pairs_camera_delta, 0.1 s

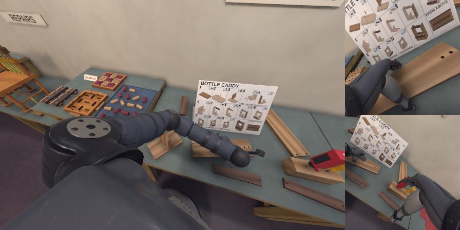R 546 199 264, 0 63 77, 20 -76 62, 96, tips 15 -12 123, 21 106 124, 4 106 125, -13 107 122, -28 104 102. L 283 188 659, 8 58 81, 3 81 -58, 96, tips 15 18 120, 21 -111 121, 4 -112 122, -12 -112 119, -28 -110 99. Base. Head 40 51. Camera 647, 0 -63 -77

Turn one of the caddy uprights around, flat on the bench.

R: position x=+0 y=+0 z=+0 thumb thumb_x=+0 thumb_y=+0 thumb_z=+0 | L: position x=+0 y=+2 z=+2 rotation rx=+0.0 ry=+0.0 rz=+0.0 thumb thumb_x=+0 thumb_y=-1 thumb_z=+1 index index_x=+0 index_y=+0 index_z=+1 middle middle_x=+0 middle_y=+0 middle_z=+0 ring ring_x=+0 ring_y=+0 ring_z=+0 little little_x=-1 little_y=-1 little_z=-1 | base forward=+0 left=+0 turn_left=+0.0 | head pan=-0.1 tilt=+0.0
